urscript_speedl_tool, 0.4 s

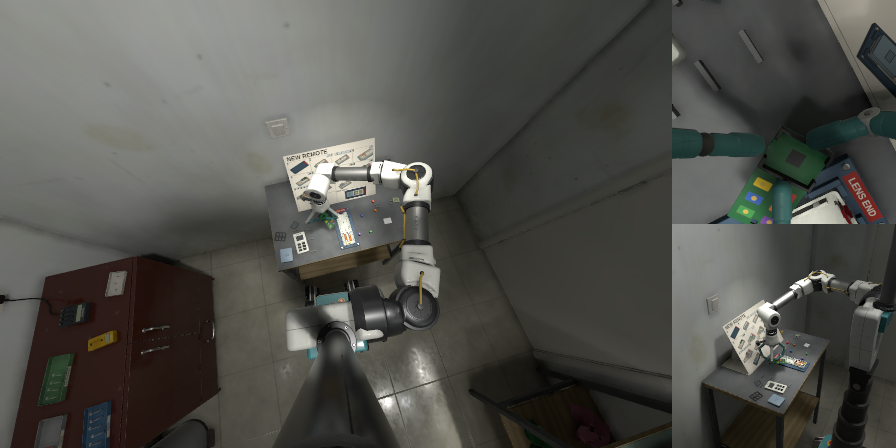R -70 1043 428, 0 100 -3, 74 2 67, 36, tips 0 -22 166, 23 11 167, -23 11 167. Base. Camera 1072, 0 93 36, 100 0 0

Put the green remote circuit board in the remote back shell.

speedl(in_tool([-0.070, 0.136, 0.016, -0.02, 0.04, 0.82]), a=5)
rq_move(224)
set_thumb([0.000, 0.000, 0.000])
set_index([0.000, 0.000, 0.000])
set_middle([0.000, 0.000, 0.000])
set_base([0.000, 0.000, 0.000])
